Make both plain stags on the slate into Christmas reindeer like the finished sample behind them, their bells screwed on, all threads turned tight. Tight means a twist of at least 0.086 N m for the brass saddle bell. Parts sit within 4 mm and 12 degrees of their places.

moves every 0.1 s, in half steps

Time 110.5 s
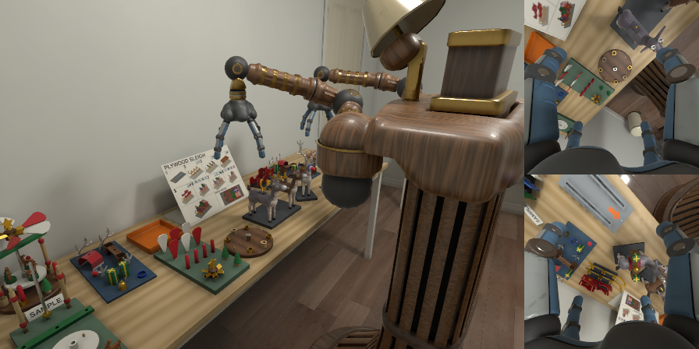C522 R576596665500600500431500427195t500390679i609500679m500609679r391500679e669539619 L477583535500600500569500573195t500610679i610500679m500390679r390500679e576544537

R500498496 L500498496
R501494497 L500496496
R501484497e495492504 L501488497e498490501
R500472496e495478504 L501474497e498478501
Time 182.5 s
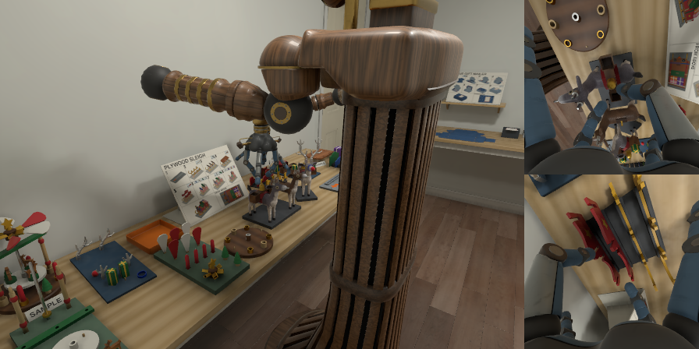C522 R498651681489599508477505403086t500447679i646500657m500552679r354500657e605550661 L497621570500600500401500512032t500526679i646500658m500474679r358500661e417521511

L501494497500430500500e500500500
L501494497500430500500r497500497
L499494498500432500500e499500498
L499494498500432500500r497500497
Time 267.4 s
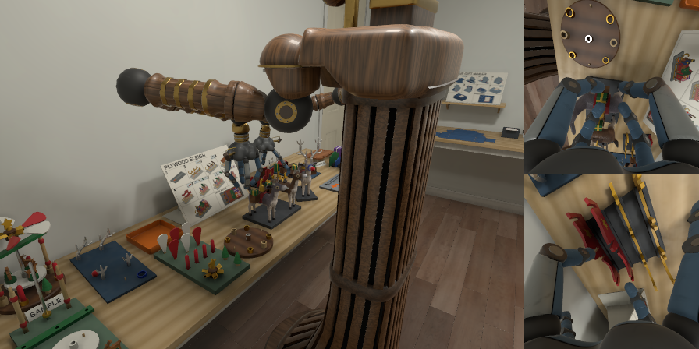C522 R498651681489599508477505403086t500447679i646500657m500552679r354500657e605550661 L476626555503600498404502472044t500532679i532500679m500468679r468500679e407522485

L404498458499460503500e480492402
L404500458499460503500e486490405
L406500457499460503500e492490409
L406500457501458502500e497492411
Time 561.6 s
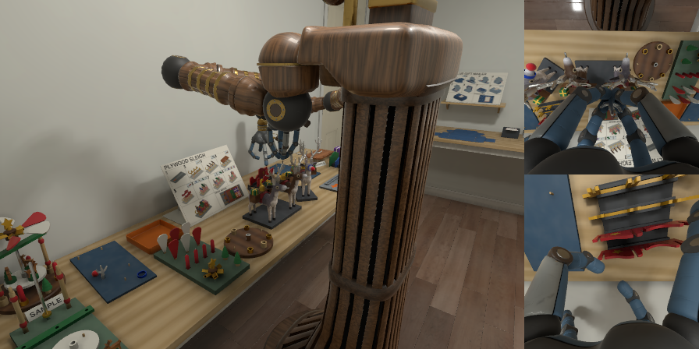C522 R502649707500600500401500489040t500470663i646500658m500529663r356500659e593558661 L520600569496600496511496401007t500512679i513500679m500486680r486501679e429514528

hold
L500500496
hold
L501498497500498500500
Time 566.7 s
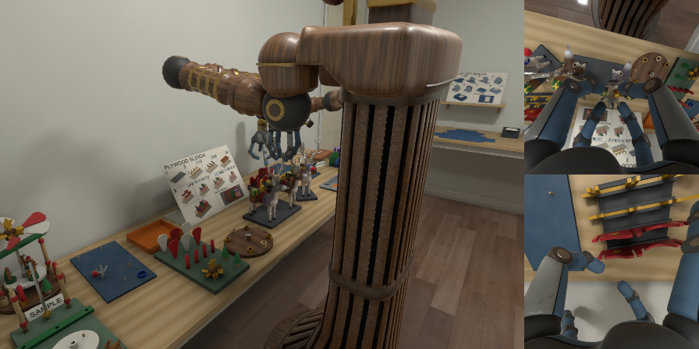C522 R501649707500600500401500489040t500470663i646500658m500529663r356500659e593558661 L520601568496600494531496405039t500529679i530500679m500471679r471500679e430514529

L477420484e481456463
L456422471e464456439
L432444456e451474419
L413468447500502500500e440490400
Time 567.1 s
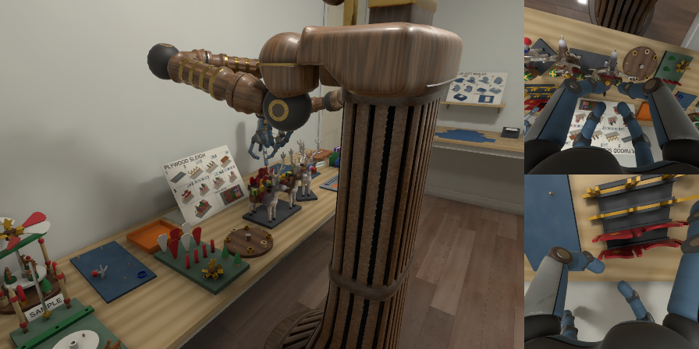C522 R501649707500600500401500489040t500470663i646500658m500529663r356500659e593558661 L509585561497600495531496405039t500529679i530500679m500471679r471500679e423505516

L406488441
L405498440
L406500441500502500500
L406500441e460512376
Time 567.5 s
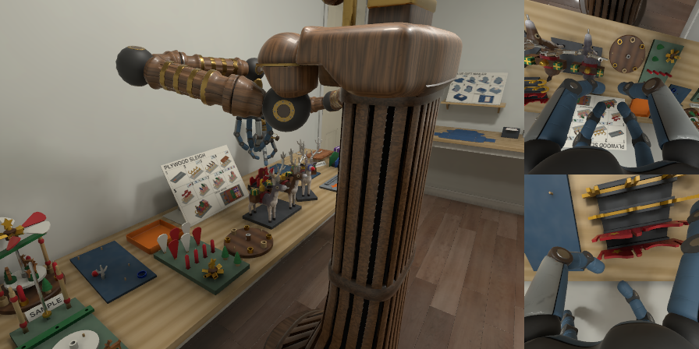C522 R501649707500600500401500489040t500470663i646500658m500529663r356500659e593558661 L487584549497600496529497404039t500529679i530500679m500471679r471500679e410507489

L406500441
L408498441500500500500
L406500441
L405500440500502500500e494522374
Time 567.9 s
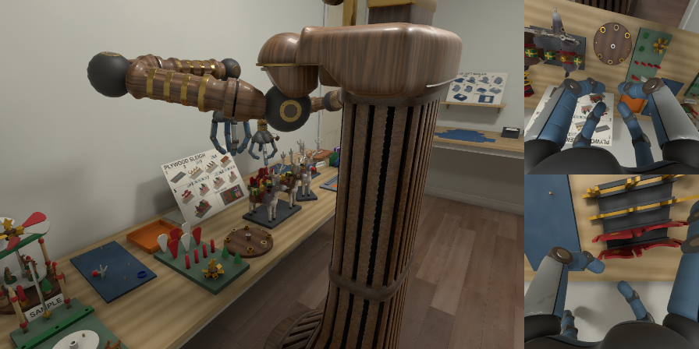C522 R501649707500600500401500489040t500470663i646500658m500529663r356500659e593558661 L466584536498600497529497404039t500529679i530500679m500471679r471500679e404512460

L406500441e502518377
L406500441e509518384
L406500441501500502500e517522391
L407498443501502502500e521518396
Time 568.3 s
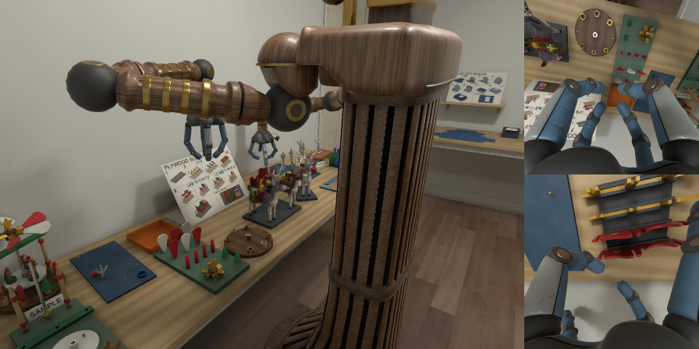C522 R501649707500600500401500489040t500470663i646500658m500529663r356500659e593558661 L448584525499600497528498404039t500529679i530500679m500471679r471500679e406516432

L407498443
L404500442
L404500442500502500500
L407498443e529514432
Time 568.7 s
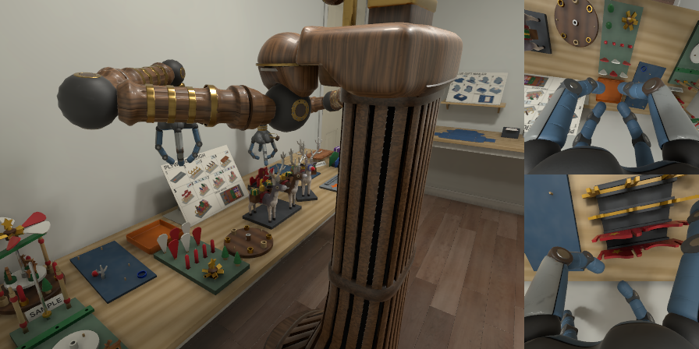C522 R501649707500600500401500489040t500470663i646500658m500529663r356500659e593558661 L424584511500600498526498403039t500529679i530500679m500471679r471500679e413522411

L407498443e528510439
L407500443501500502500e526512451
L407500443e523512459
L405498444501502502500e519508469
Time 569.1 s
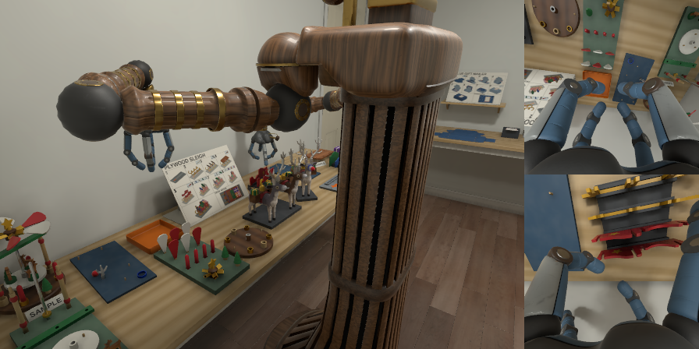C522 R501649707500600500401500489040t500470663i646500658m500529663r356500659e593558661 L403584498500600499525499403039t500529679i530500679m500471679r471500679e420524397

L406498446e515508476
L407500445e512510482
L407500443e507508490
L405502444501502502500e503506497
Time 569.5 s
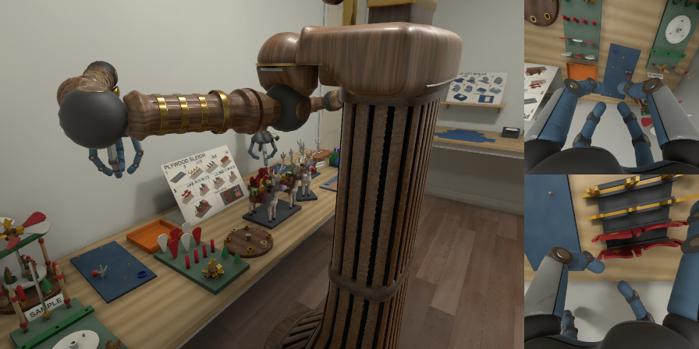C522 R501649706500600500401500489040t500470663i646500658m500529663r356500659e593558661 L382584486500600499524499403039t500529679i530500679m500471679r471500679e423526391

L406504446e500506500
L413518447e497510503
L422544454e495524504
L441570467499500503500e493540508
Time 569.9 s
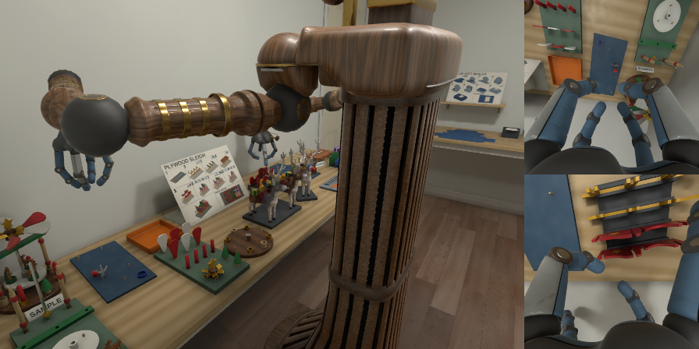C522 R501649706500600500401500489040t500470663i646500658m500529663r356500659e593558661 L365589475501600500524500403039t500529679i530500679m500471679r471500679e424530390

Re491504500 L468594482e493552510
L487606495e495560509
L498608501e497556508
L503610503501500502500e498556510
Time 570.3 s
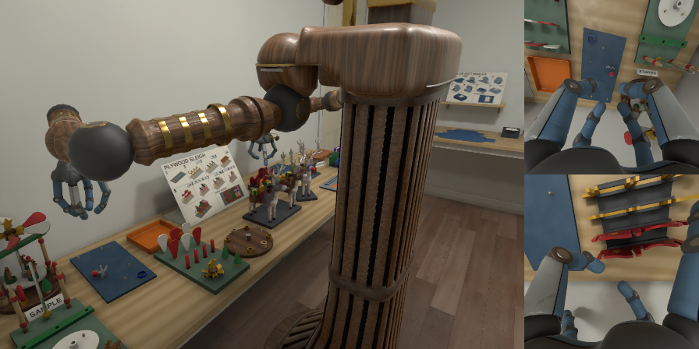C522 R501649706500600500401500489040t500470663i646500658m500529663r356500659e593558661 L360615473501600500523500403039t500529679i530500679m500471679r471500679e424541390

L503608503
L503606503
L503610503e502562514
L503606501e501554517
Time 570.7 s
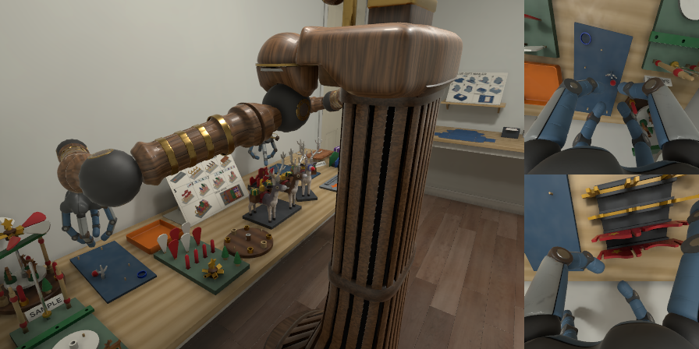C522 R501649706500600500401500489040t500470663i646500658m500529663r356500659e593558661 L360639473501600500523500403039t500529679i530500679m500471679r471500679e425555392

L504600498e503552516
L504586498e501546517
L503566501
L502540499
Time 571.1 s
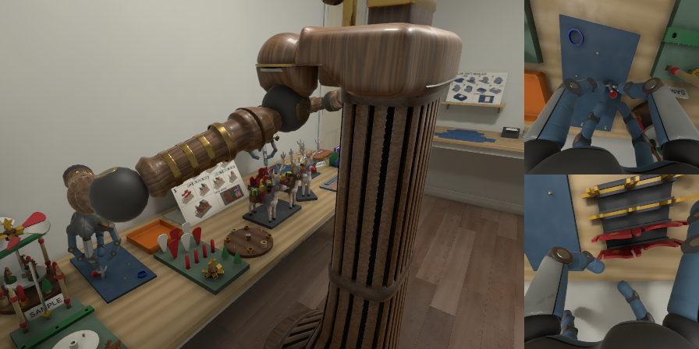C522 R501649706500600500401500489040t500470663i646500658m500529663r356500659e593558661 L360656473501600500524500403039t500529679i530500679m500471679r471500679e426565394

L504518498
L502502499
hold
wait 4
L503498501
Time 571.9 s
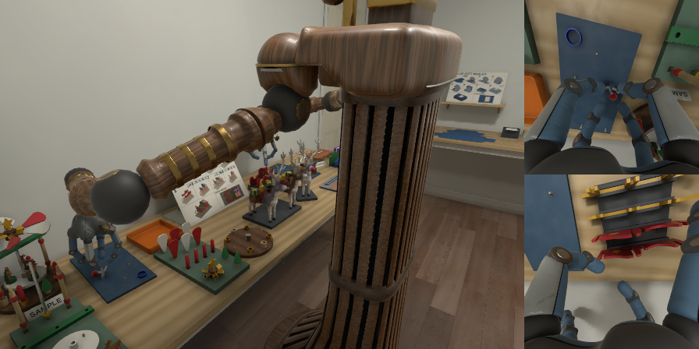C522 R501649706500600500401500489040t500470663i646500658m500529663r356500659e593558661 L360658473500600500524500403039t500529679i530500679m500471679r471500679e427566395

hold
L503498501
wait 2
Lt500497500i497500500m500502500r502500500
Lt500498499i497500499m500502499r502500499
Lt500495498i493500497m500507497r507500497
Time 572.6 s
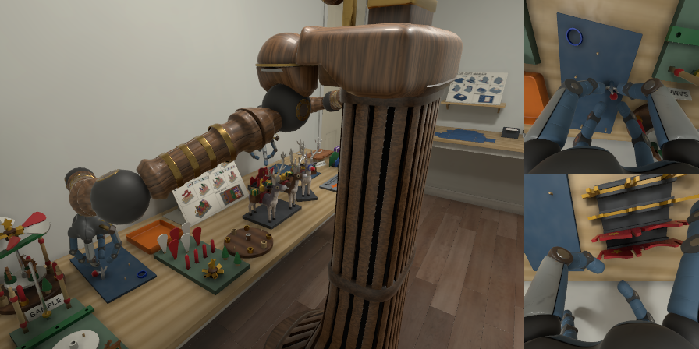C522 R501649706500600500401500489040t500470663i646500658m500529663r356500659e593558661 L360658473500600500524500403036t500527679i528500679m500472679r472500678e427566395

Lt500499500i500501500m500499500r499500500
Lt500498499i497500499m500503499r503500499
Lt500496498i494500498m500506498r505500498
Lt500500501i500500501m500499501r499500501
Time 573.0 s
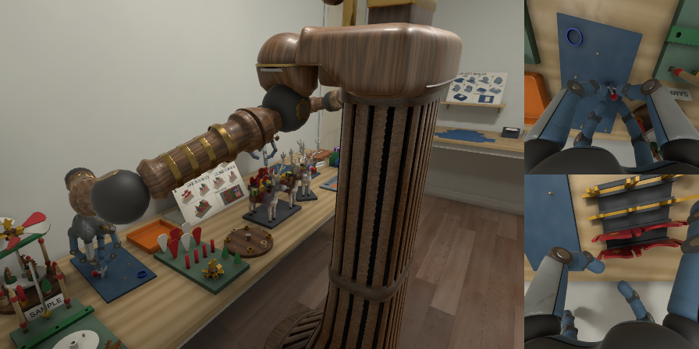C522 R501649706500600500401500489040t500470663i646500658m500529663r356500659e593558661 L360658473500600500524500403026t500523677i522500677m500477676r477500676e427566395

Lt500501501i501500501m500498501r498500501
L502500499t500499500i498500500m500501500r502500500
L502516499500498500500t500501500i501500501m500499501r498500501
L503536501500494500500t500501501i502500501r499500501
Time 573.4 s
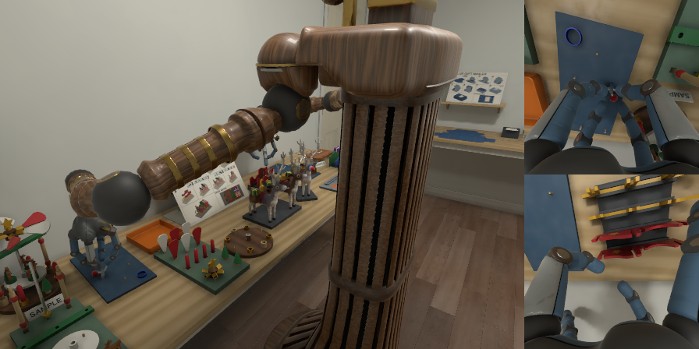C522 R501649706500600500401500489040t500470663i646500658m500529663r356500659e593558661 L360661473500600500525500403029t500524678i523500678m500475678r475500677e427567395

L503550501
L502550499t500501501m500499501e498522516
L504540498
L502526499
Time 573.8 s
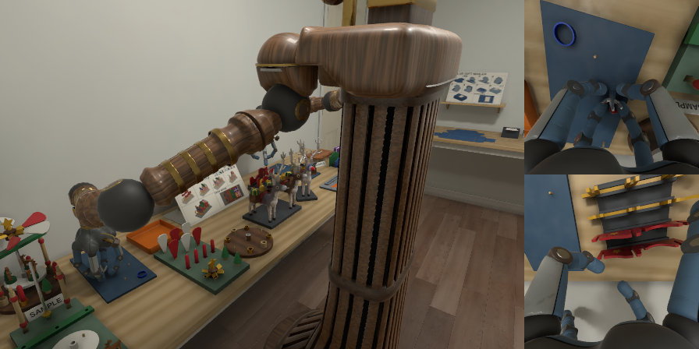C522 R501649706500600500401500489040t500470663i646500658m500529663r356500659e593558661 L360671474500600500526500403032t500526679i525500679m500474679r474500678e427572397

L502514499
hold
hold
hold
L501500497
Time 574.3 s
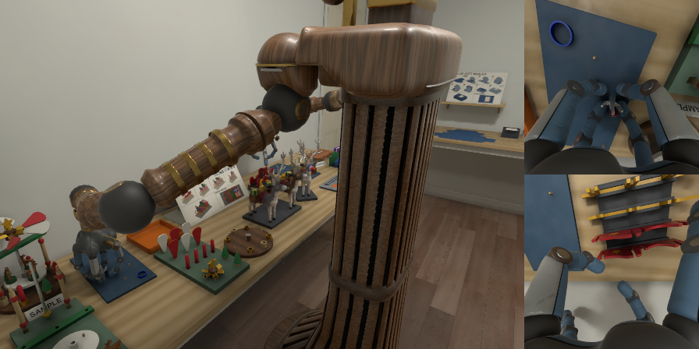C522 R501649706500600500401500489040t500470663i646500658m500529663r356500659e593558661 L360673473500600500526500403032t500526679i525500679m500474679r474500678e427574398

L501502497500502500500
hold
L504502498
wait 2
Lt500495500i495500500m501505500r504500501
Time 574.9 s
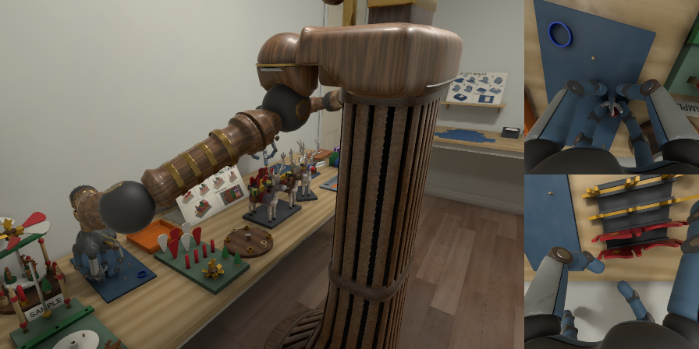C522 R501649706500600500401500489040t500470663i646500658m500529663r356500659e593558661 L360673473500600500525500403032t500525679i525500679m499474679r474500678e427574398

hold
Lt500494500i495500500m500506500r505500500
L503504497498502501500t500495500i495500500m501507499r506500500
Lt500495500i495500500m501507499r506500500
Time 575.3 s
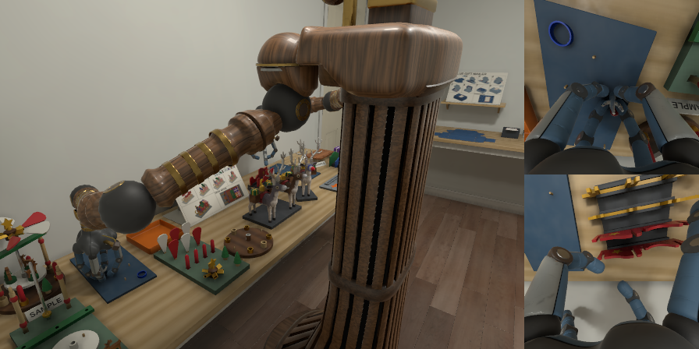C522 R501649707500600500401500489040t500470663i646500658m500529663r356500659e593558661 L360672474499600500524500403021t500518679i520500679m499477680r480500679e427574398

L502504495t500494500i495500500m501508499r506500500
Lt500494500i494500500m501507499r506500500
Lt500494500i494500500m500507499r506500500
Lt500500499i494500499m500508498r506500499
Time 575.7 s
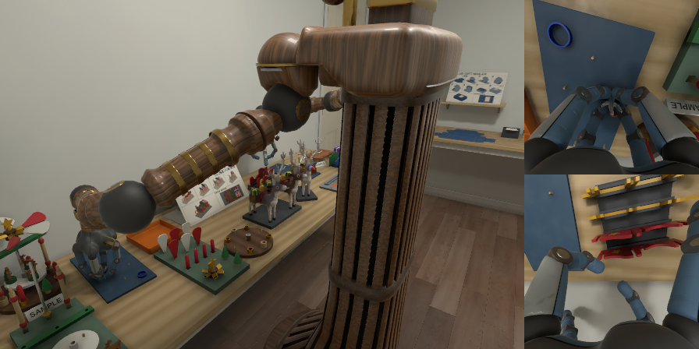C522 R501649706500600500401500489040t500470663i646500658m500529663r356500659e593558661 L360672473499600500524500403009t500513680i514500680m500484679r485499680e428574398

Li499500499m500507499r502501499
Lt500496498i495501497m500503498r505501497
Lt500491497i491500495m500507495r509501495
Li490499495m500507495r510501495
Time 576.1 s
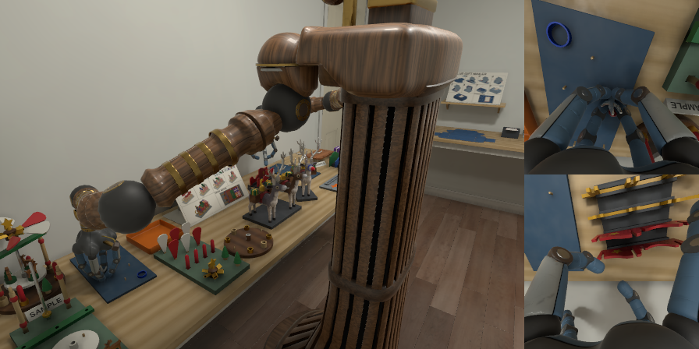C522 R501649706500600500401500489040t500470663i646500658m500529663r356500659e593558661 L360673473499600499524500403007t500512679i513500679m500486679r486499679e427574398

hold
L503496501i491500496
L503482501
L505460502r509501495
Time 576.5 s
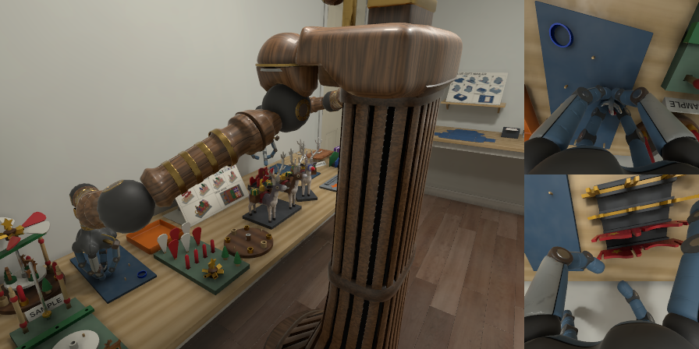C522 R501649706500600500401500489040t500470663i646500658m500529663r356500659e593558661 L360670473500600499524499403006t500512679i513500679m500486679r487499679e427573397

L512440503
L533438516502498499500e497472488
L565448532e500480489
L584458541i491500495m499507497e504492489
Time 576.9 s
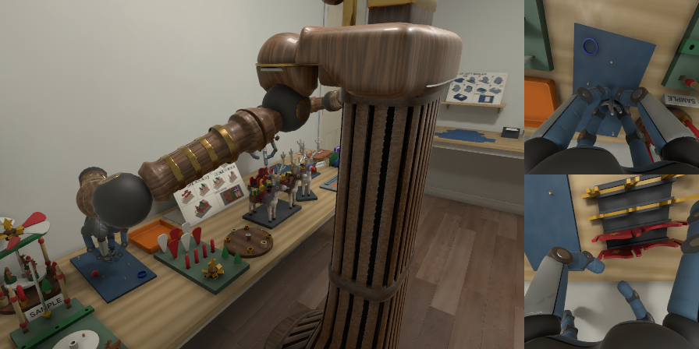C522 R501649706500600500401500489040t500470663i646500658m500529663r356500659e593558661 L368659477500600500525500403006t500512679i513500679m500486679r487499679e428568393

L590460545e504498494
L593460546501500497500e499494498
L593460546501498497500
L593462546t500493496r508500496
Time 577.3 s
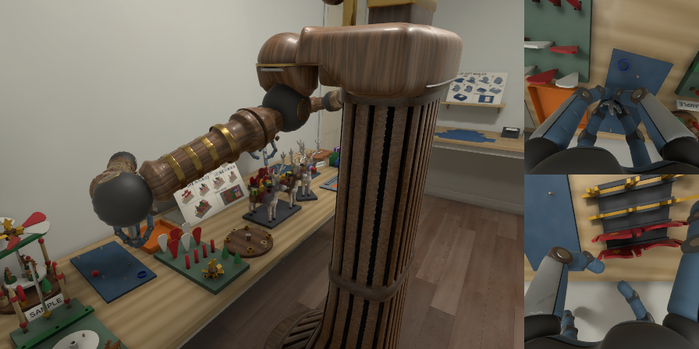C522 R501649706500600500401500489040t500470663i646500658m500529663r356500659e593558661 L390649488499600500526501403007t500512679i513499679m500485679r487499679e429566391

L591460547501500497500
L591460547e486500517
L593462546501498497500e482500523
L593462546501498497500e480504529
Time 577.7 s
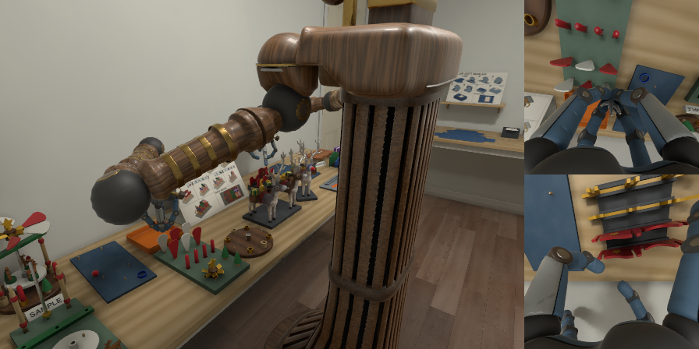C522 R501649706500600500401500489040t500470663i646500658m500529663r356500659e593558661 L408642498500600501527501404006t500511679i513499679m500485679r486498679e427566394

L591460547e477506537
L590460545501500497500i492499495m500507496e474506545
L590462545e470506551
L592462544501500497500e469508558
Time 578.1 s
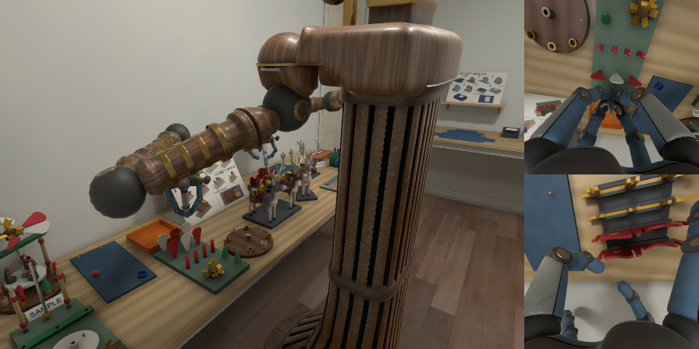C522 R501649707500600500401500489040t500470663i646500658m500529663r356500659e593558661 L430632509500600502527501404006t500511679i513499679m500485679r486498679e422567403

L590460545501498497500e467508563
L590460545501498497500e466506575
L590460545e462498585
L590460545501500497500e453462596
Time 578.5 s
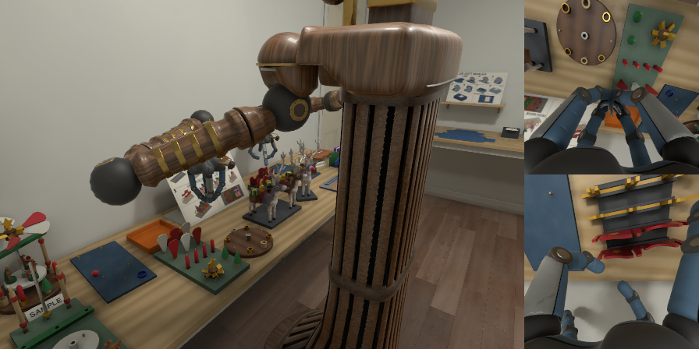C522 R501649707500600500401500489040t500470663i646500658m500529663r356500659e593558661 L448624518501600502528502404006t500511679i513499679m500485679r486498679e414568419

L592462544e454456602
L592460544501500497500e466480610
L590460545503498497500r509500496e477488615
L590460543e474450619
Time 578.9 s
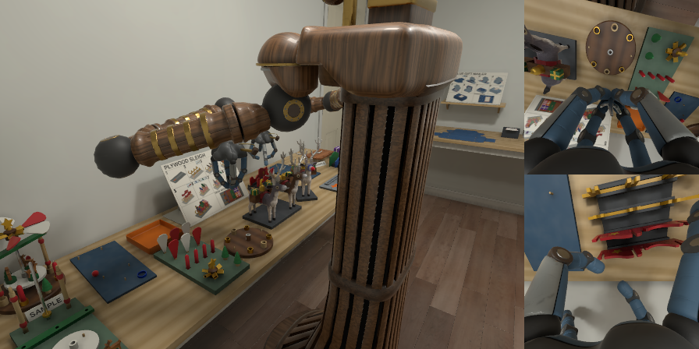C522 R501649707500600500401500489040t500470663i646500658m500529663r356500659e593558661 L470615530502600503530502404006t500511679i513498679m500485679r487498680e406561444

L590462543e481444629
L590462545e497472635
L590460545501500497500e510486634
L587462542e518482628
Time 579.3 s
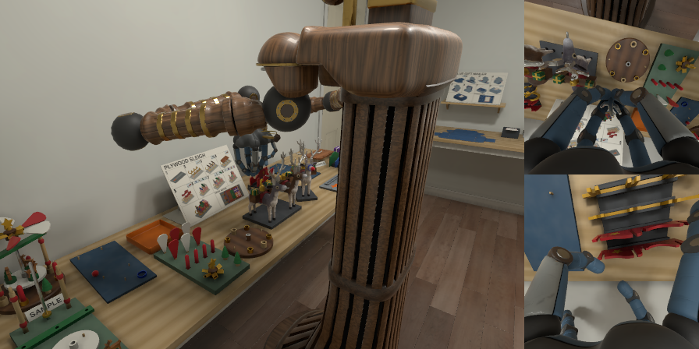C522 R501649707500600500401500489040t500470663i646500658m500529663r356500659e593558661 L490606540502600503530502405007t500511679i513499679m500485679r487497680e404551475

L585464538501500497500e522480617
L571472532503498497500
L550488524
L530498513
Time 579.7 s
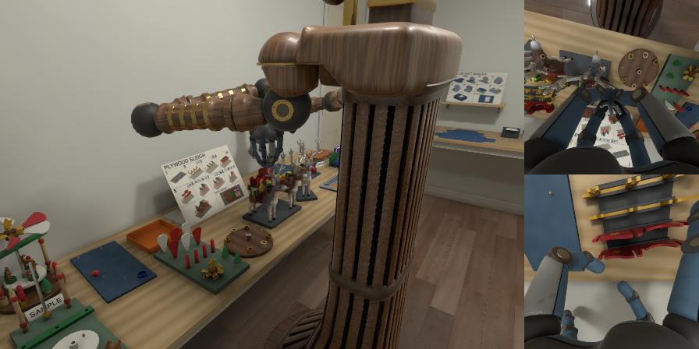C522 R502649707500600500401500489040t500470663i646500658m500529663r356500659e593558661 L504602548503600504531503405007t500511679i513499679m500485679r487497680e410548497

L512500503
L504500498
hold
hold
hold
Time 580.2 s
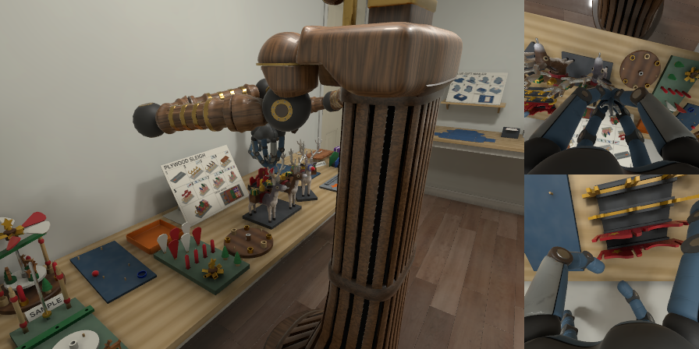C522 R501649707500600500401500489040t500470663i646500658m500529663r356500659e593558661 L505602548504600504531503405007t500511679i513499679m500485679r487497680e411548500

hold
Li492499496r509500495
L498500495
hold
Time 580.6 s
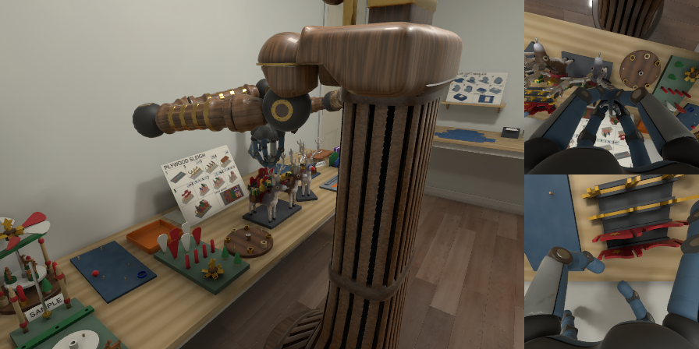C522 R501649707500600500401500489040t500470663i646500658m500529663r356500659e593558661 L505602548504600504531503405007t500511679i513498679m500484679r487497680e411548499

L500500496
hold
hold
L501498497500498500500
L501498497500486500500
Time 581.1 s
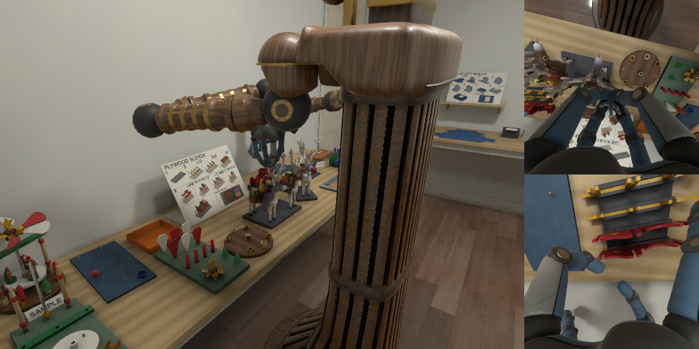C522 R501649707500600500401500489040t500470663i646500658m500529663r356500659e593558661 L505602548504600504533503405007t500511679i513498679m500484679r487497679e411548499

L499500498498476501500
L499500498499482503500
L502500499
L501502497
